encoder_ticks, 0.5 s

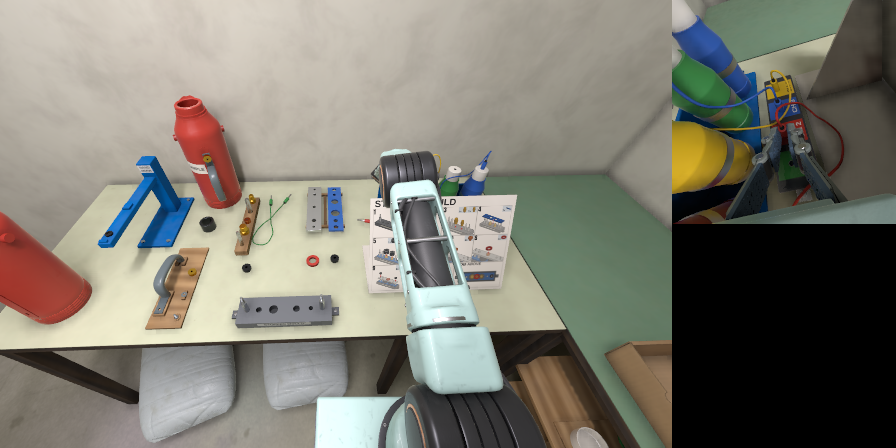R joints -3 75 -8 56 -41 55 114, 683 -196 73, 4 -66 -75, -100 -5 -1, 13. Torso joints 426. Base. Head 0 47. Camera -5 137 782, 69 0 -73, 0 -100 0
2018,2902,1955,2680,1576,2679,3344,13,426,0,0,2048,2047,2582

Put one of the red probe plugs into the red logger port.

2022,2897,1957,2683,1584,2676,3334,0,426,0,0,2048,2047,2582
